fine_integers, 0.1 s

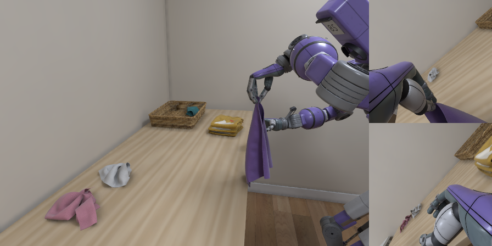R 456 -151 931, 37 93 -9, 93 -37 0, 44, tips 14 17 124, 21 76 125, 4 76 125, -12 77 122. L 489 127 1135, 17 10 -98, -98 2 -17, 0, tips 10 -38 124, 18 -46 124, 5 -50 126, -13 -47 122. Base. Camera 495 1039 1333, 27 -91 -30, -96 -27 -3
45630,-15109,93126,-15557,-10570,-14265,4431,1440,1713,12414,2108,7646,12531,366,7640,12504,-1235,7750,12207,48866,12726,113476,-20734,20948,-810,0,988,-3778,12447,1778,-4587,12381,486,-4991,12619,-1293,-4707,12185,0,0,0

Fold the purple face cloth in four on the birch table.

47878,-12483,94862,-15369,-11250,-13554,4440,1451,1690,12415,2106,7652,12529,368,7646,12500,-1233,7762,12207,50649,12152,116290,-20393,20681,-421,33,1689,-6253,11454,1982,-3564,11936,476,-4091,12116,-1294,-4704,12187,16,2,-1
